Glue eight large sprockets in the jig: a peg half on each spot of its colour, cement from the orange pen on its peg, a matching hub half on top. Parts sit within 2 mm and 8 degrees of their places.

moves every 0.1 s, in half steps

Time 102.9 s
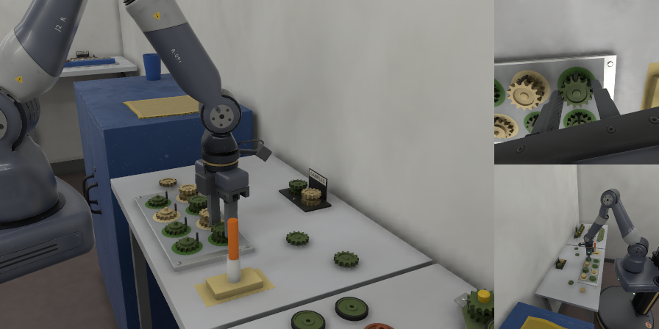C521 R483614452500600500561500421042e448479446

hold
hold
hold
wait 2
R500478500
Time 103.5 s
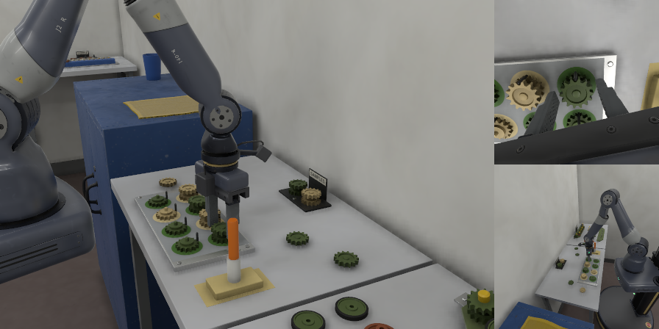C521 R483614452500600500561500421054e448479446

R500452497502502499500
R503428483502504499500
R505416466500506500500
R510412449500510500500
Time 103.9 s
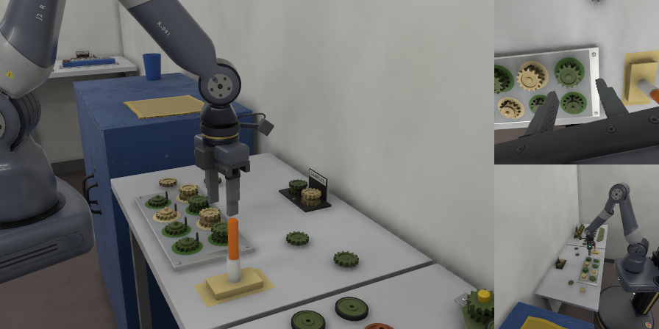C521 R484598447500600500559500419054e437472442

R511418440500512500500
R513422433500512500500
R514426428498512501500
R516436419498512501500
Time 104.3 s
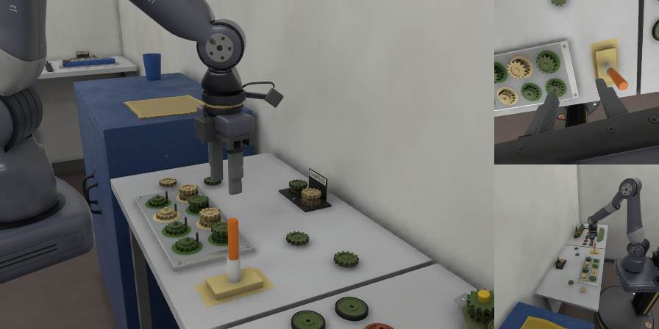C521 R487581432500600500551500414054e426466436

R516450417498514501500
R513494423500512500500
R512536435500512500500
R507554462
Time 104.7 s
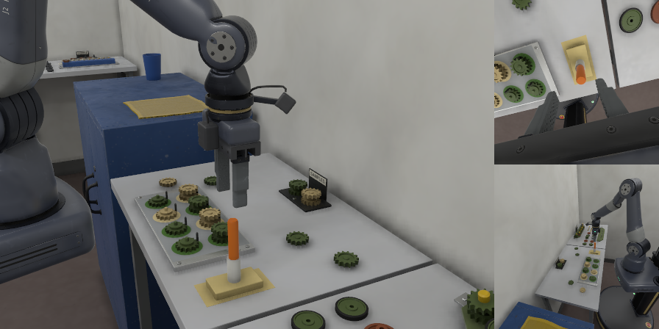C521 R489582417500600501543501410054e427467430

R503550488497504500500
R500532500
hold
hold
hold
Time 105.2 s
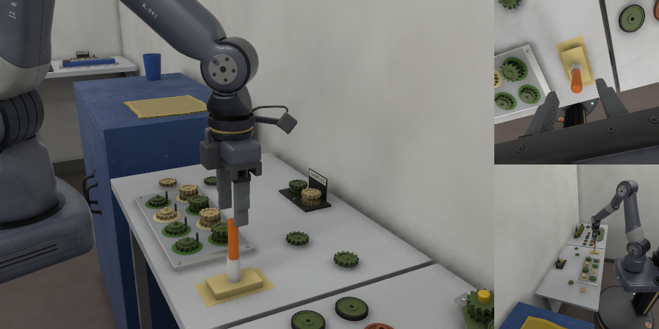C521 R490588416500600500542500409054e432469428

R500516500500500500482
R500536500
R500548500
R498546501500500500460
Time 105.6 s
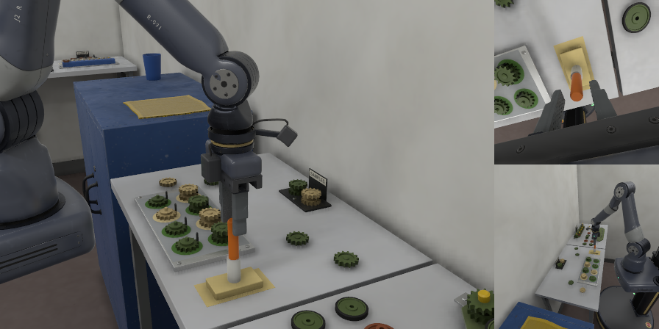C521 R490594416500600500542500409036e436472427

R497532500500500500464
R499516498
R500506500
hold
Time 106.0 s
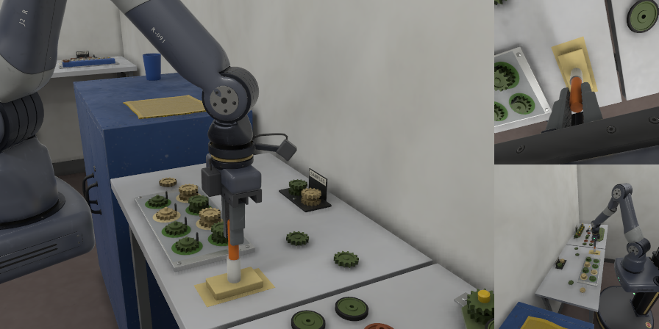C521 R490599416500600500542500409016e440473427

hold
R500480500
R497452502
R491424511
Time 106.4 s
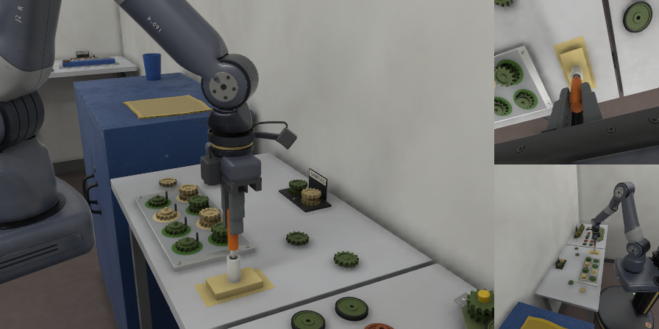C521 R489592416500600500542500409016e436471428

R483414527
R467432554
R452460577
R444482590
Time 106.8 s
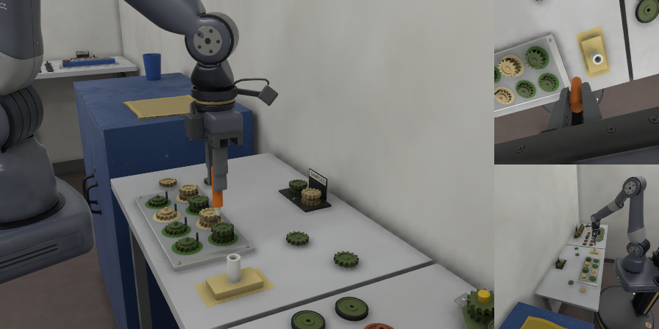C521 R482580429500600499542499409016e421465434

R444494593
R446502592
R446508592
R444512593
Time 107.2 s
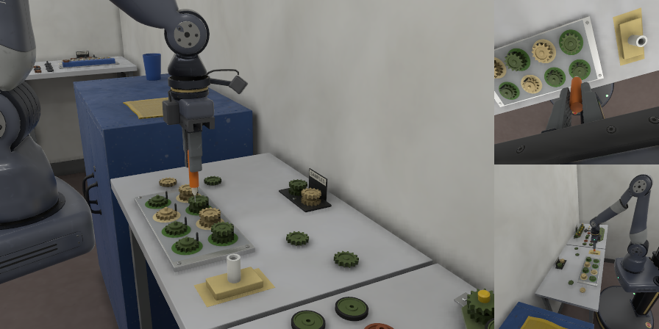C521 R470580449500600499542499409016e412462439

R444514590
R446516592
R447520590
R446524589
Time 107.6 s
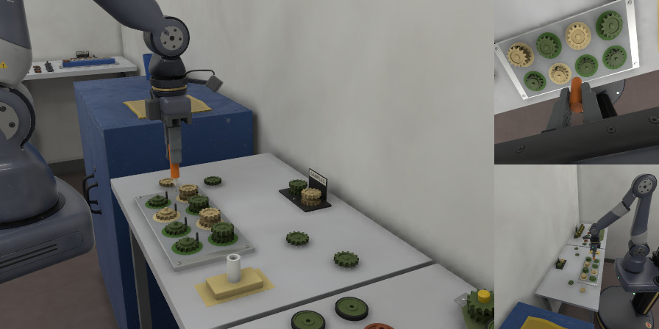C521 R458584469500600499542499409016e409462444

R446526592
R446528589
R448532585
R459534567
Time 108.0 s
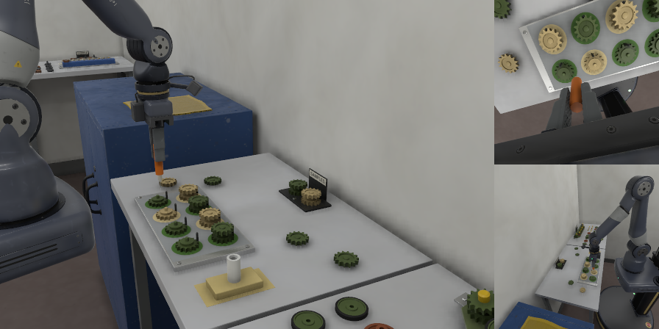C521 R447590488500600499542499409016e410463452

R473530547
R488518524
hold
hold
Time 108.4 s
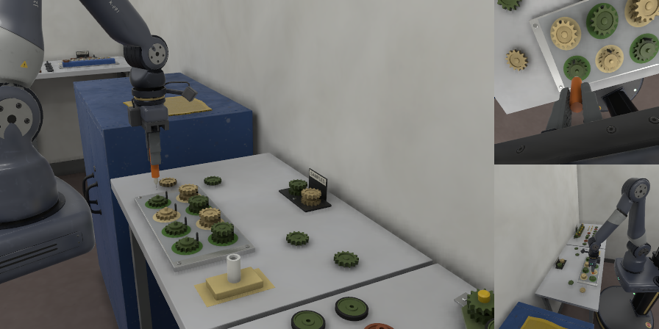C521 R444594492500600500542500409016e413465458

hold
R502504499
R502508499
R502512499
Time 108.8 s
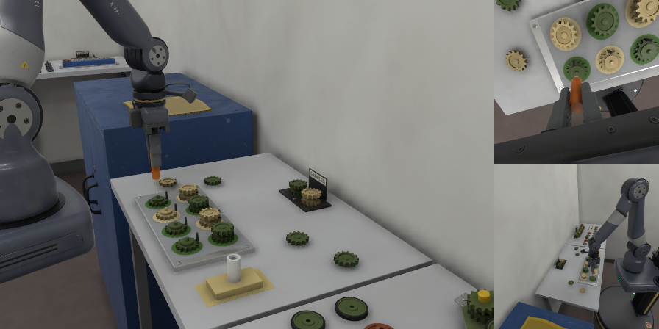C521 R444595492500600500542500409016e414465458

R500512497
R499508498
R500502497
R505490489
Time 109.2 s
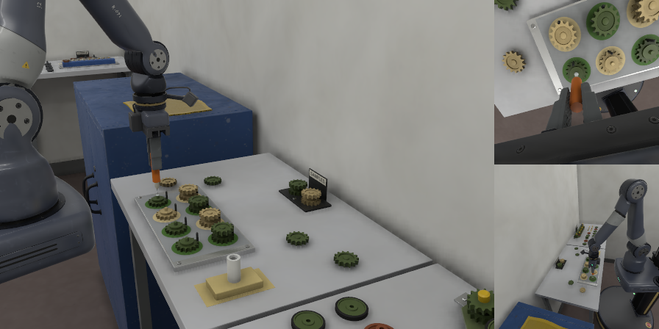C521 R445596492500600500542500409016e415466460

R511482475
R524486445
R537494421
R531502430499500498500
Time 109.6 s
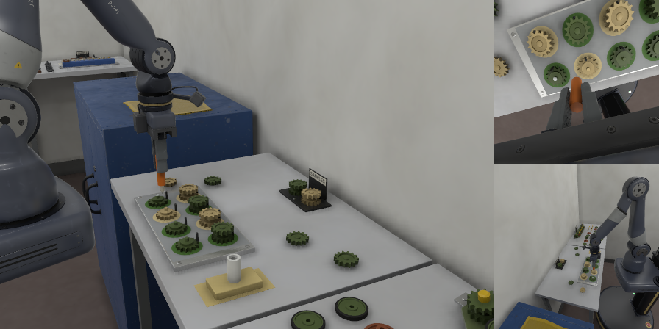C521 R450594479499600501542501409016e414464453

R518506460
R508510484
R504512495
R499508498
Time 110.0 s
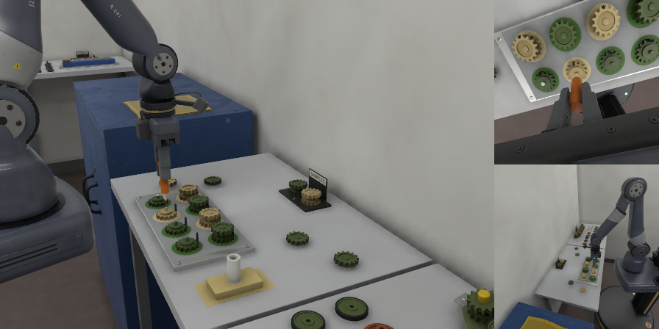C521 R452596476500600500542500409016e417465452

R500502497
R505490489
R511482475
R524486445
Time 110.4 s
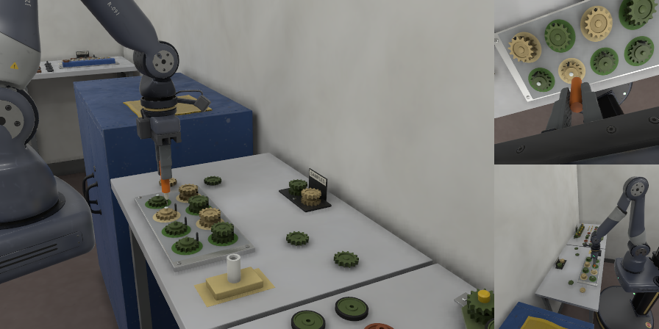C521 R453594472500600500542500409016e415464450

R537496421
R532502432
R518506460
R507510482
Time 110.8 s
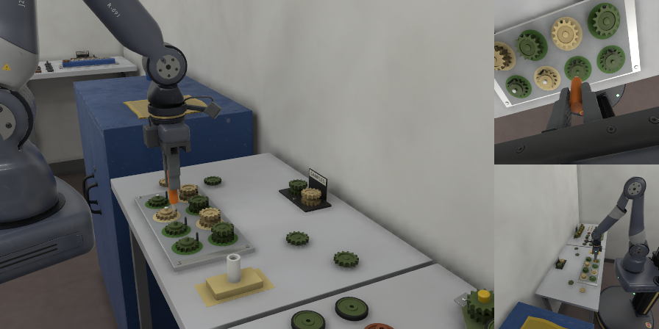C521 R459595460500600500542500409016e418464446

R502512496
R500508500
R500502497
R505492489
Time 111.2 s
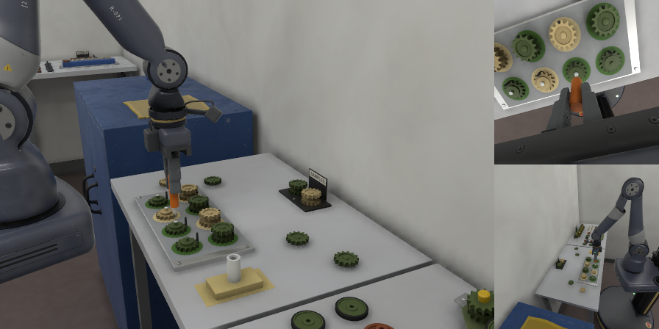C521 R459596460500600500542500409016e420465446

R511484475
R524486445
R537494421
R532500432500500500500
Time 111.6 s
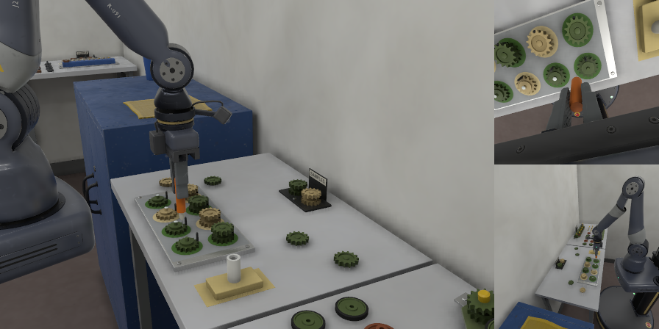C521 R465594447500600500542500409016e420464441

R519504459
R508510484
R502514496
R500510500
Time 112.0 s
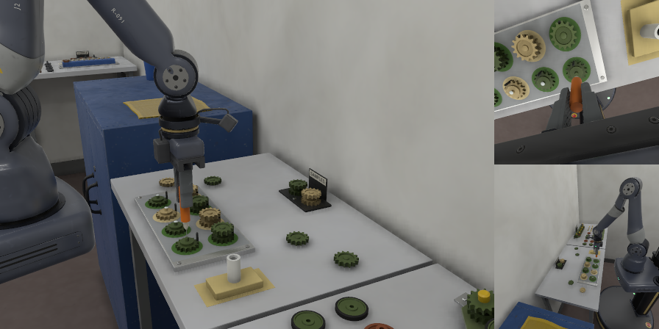C521 R467596444500600500542500409016e423465440

hold
hold
hold
R507484490
R516468478
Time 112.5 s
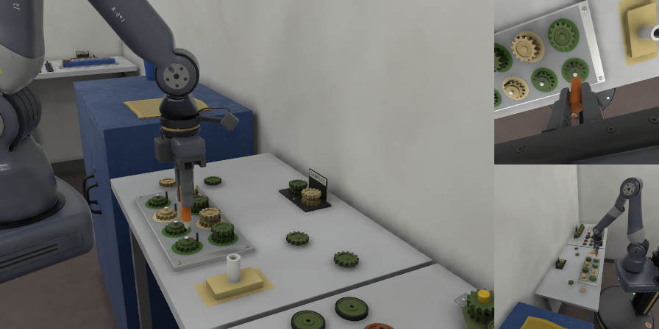C521 R468594443500600500542500409016e423465439

R534460458
R548464440
R558468430
R559476428
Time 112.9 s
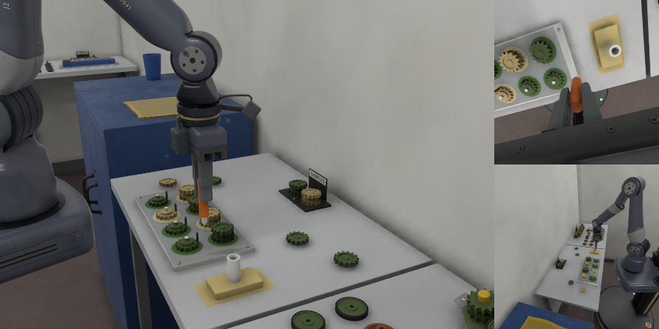C521 R478587430500600500542500409016e422465435

R560484426
R559494428
R541512448
R525526470
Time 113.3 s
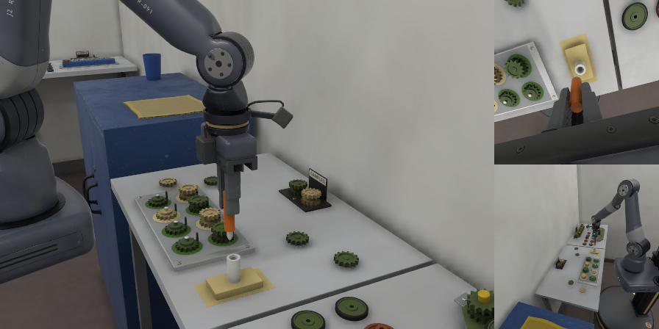C521 R489587417500600500542500409016e430468429

R511536487
R502540496
R498538501
R498532501
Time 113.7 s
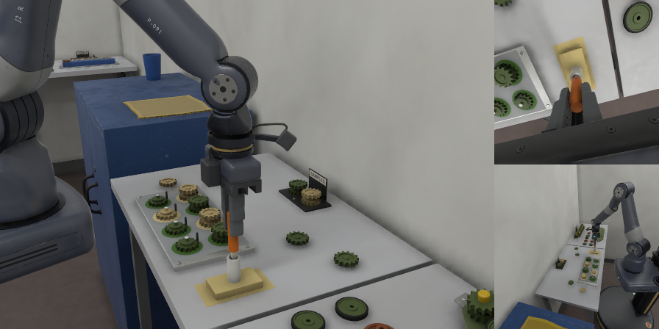C521 R490595416500600500542500409016e436472427

R498524501
R498514501
R498508501
R498504501500500500520
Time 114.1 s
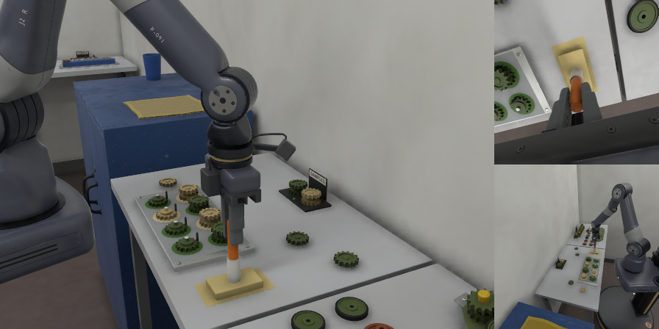C521 R490599416500600500542500409016e439473427

hold
hold
hold
hold
hold
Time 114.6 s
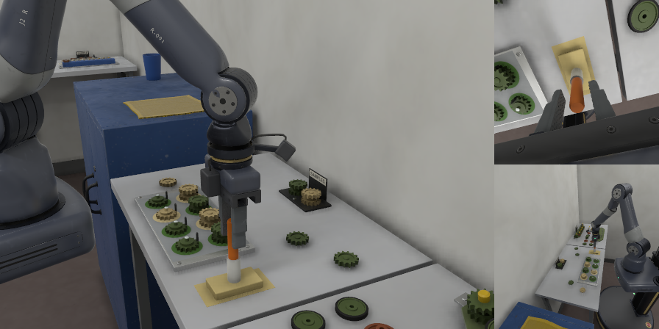C521 R490599416500600500542500409036e439473427

R520504507500500500518
R543508515500502500500
R566514523500504500500
R584518530500504500500
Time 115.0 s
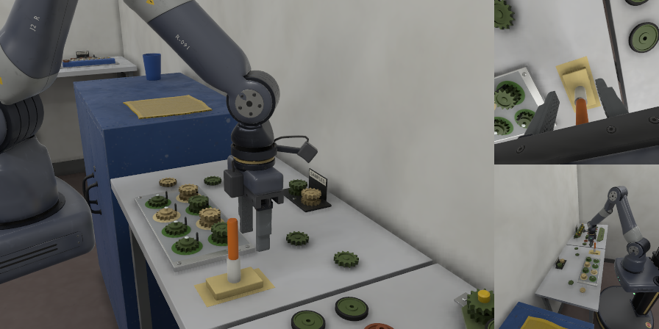C521 R500601420500600500541500409054e445477428

R594522533500504500500
R594522533500504500500
R592524532502506499500
R591526533502506499500
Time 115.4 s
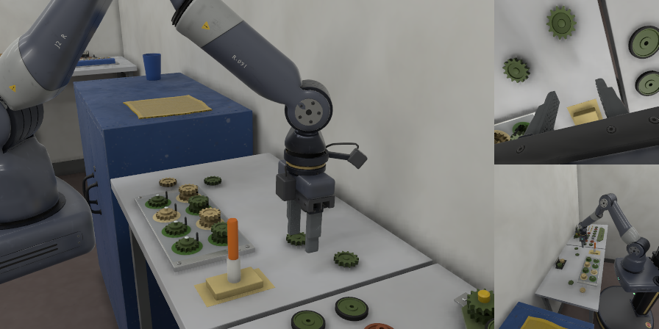C521 R521606427499600500537500407054e458488431

R591530533
R587532531499504498500
R566532523499504498500
R543528515
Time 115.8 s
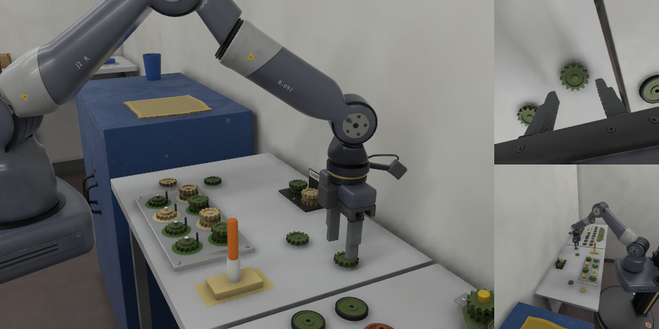C521 R537613433499600500535500406054e470502434

R519516506
hold
hold
hold
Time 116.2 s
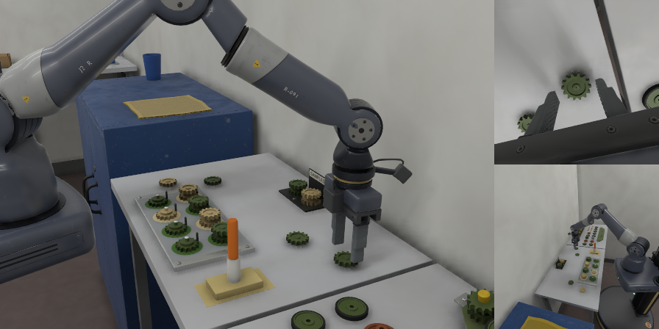C521 R539615433500600500535500406054e472505435

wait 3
R497498500
hold
hold
R497512500500502500500
R498526501
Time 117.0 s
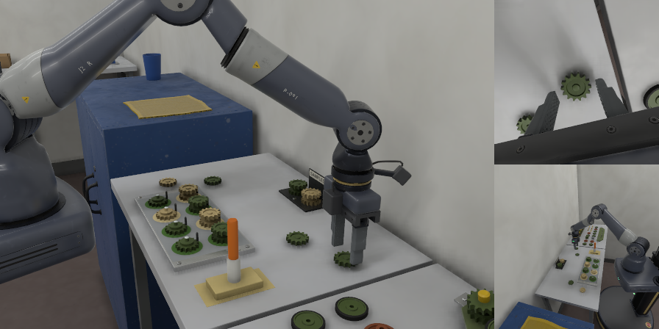C521 R539616433500600500534500406054e472505435

R498524501
R500512500502500499460
R497506500502500499460
R497504500500500500460
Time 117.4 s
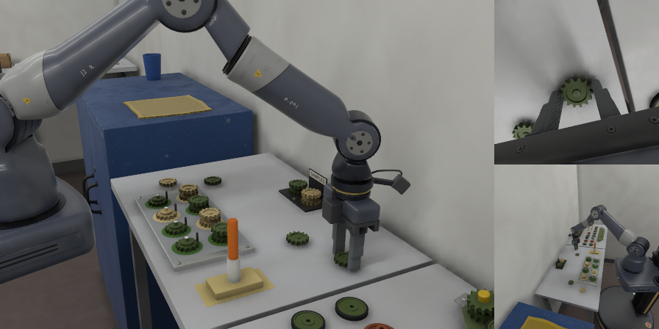C521 R539619433500600500534500406043e473508434

R497502500500500500460
R497502500500500500490
R497502500500500500490
R497502500500500500490
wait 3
R482486503
R462472505
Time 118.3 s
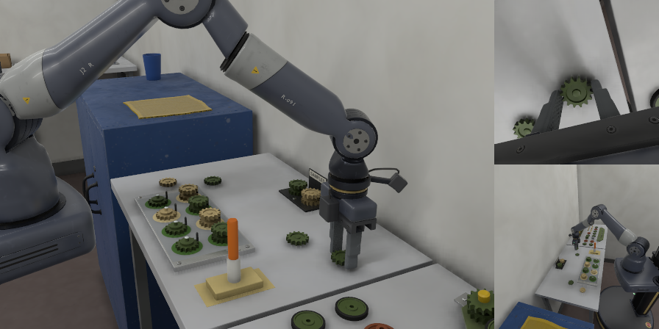C521 R536618434500600500534500406042e472506435

R434462508500504500500
R412464512500506500500
R400468516500506500500
R395474515498504501500
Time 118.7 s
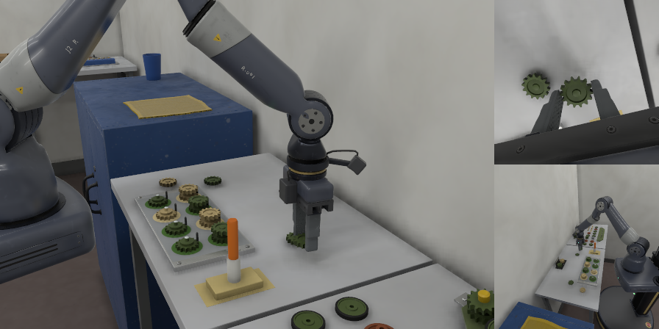C521 R518611437501600500530500405042e462492436

R396478514500506503500
R396478514501506502500
R397480515500506500500
R397484515500506500500
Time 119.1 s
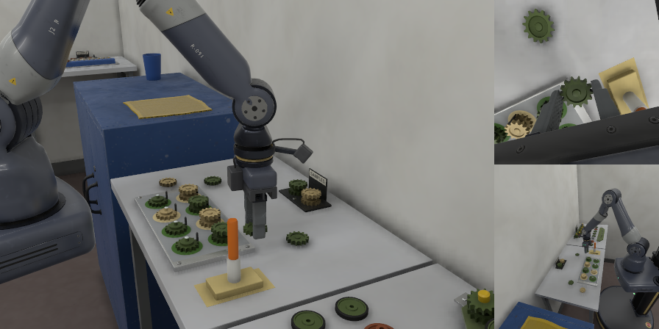C521 R496607440501600500526500403042e450480438

R396488514
R396490514501504502500
R395494515501506502500
R403500513498506501500
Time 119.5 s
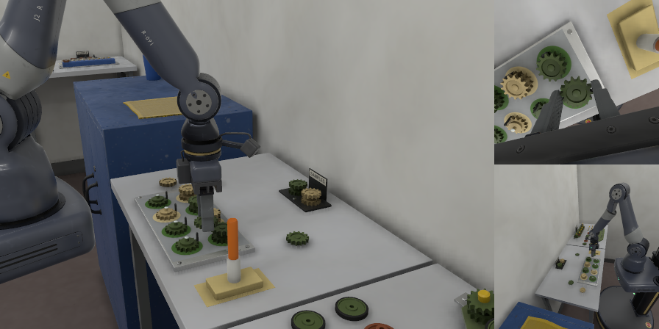C521 R473605443500600500522500403042e438472440

R431516511
R465530506
R488524501501500502500
hold
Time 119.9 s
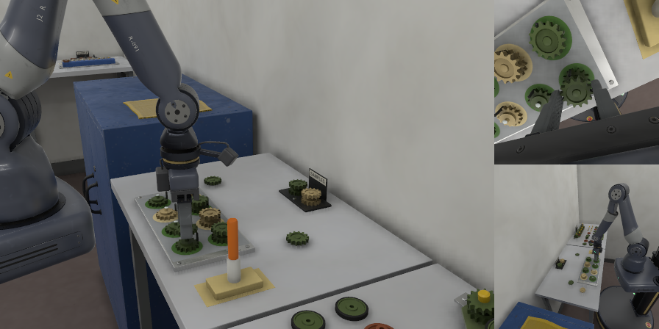C521 R466610444500600500522500402042e438472441

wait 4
R500500500
hold
R500502500
hold
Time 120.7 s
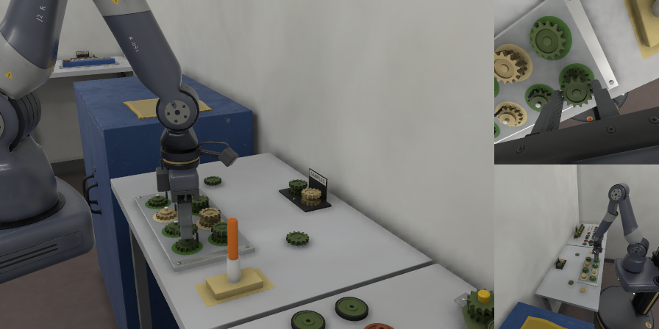C521 R466610444500600500522500402042e438472441

R500500500
hold
R500502500
R500508500500502500500
R500512500
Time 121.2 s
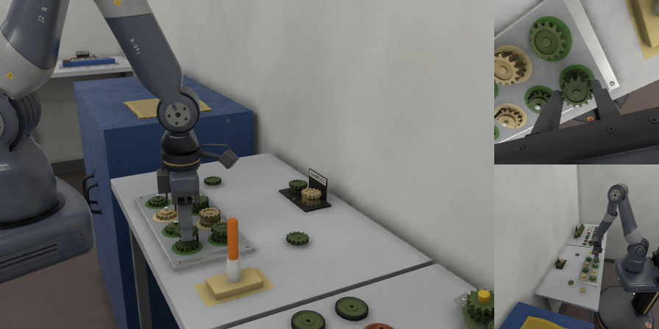C521 R467611444500600500521500402042e439473441

R500516500
R500514500
R500508500
R499504498
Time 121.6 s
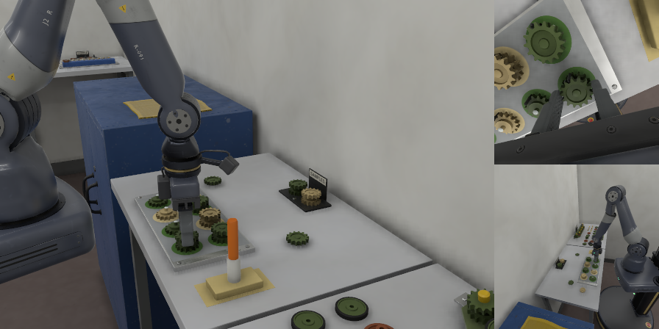C521 R467614444500600500521500402042e442475442

hold
R500502500500500500512
hold
hold
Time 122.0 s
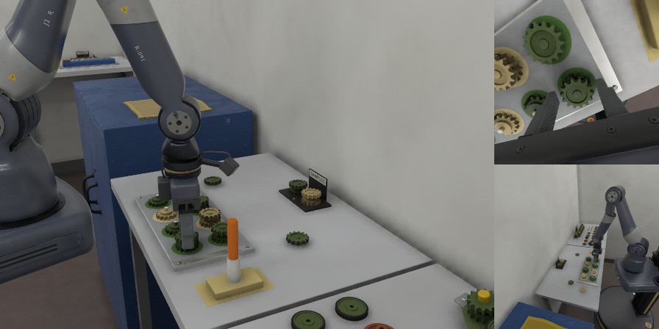C521 R467614444500600500521500402054e443475442

hold
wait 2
R499478498
R500454500
R506428501500496500500
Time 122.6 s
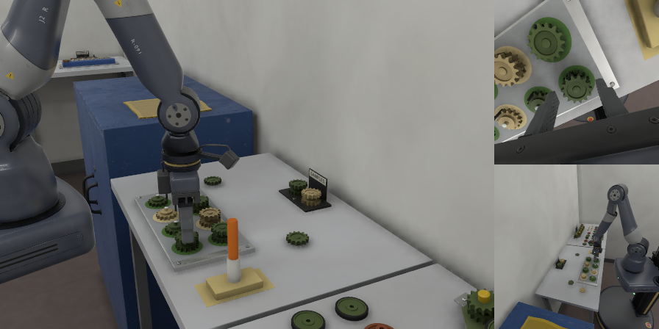C521 R467610444500600500521500402054e438472441

R514412502500492500500
R530410503500490500500
R546418506500490500500
R570440511500490500500
